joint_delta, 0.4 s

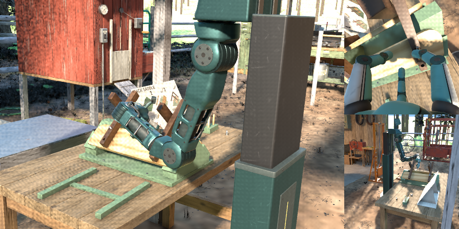R joints 3 13 103 -69 -71 -145, 488 -223 170, 3 -71 -71, -58 57 -59, 49, tips 0 -31 152, 31 18 154, -27 16 152. Torso joints 673. Base. Camera -494 1002 641, 56 -79 -25, -81 -59 4

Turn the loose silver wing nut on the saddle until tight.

R529464531519529489497i497498499m501500500 B500500501
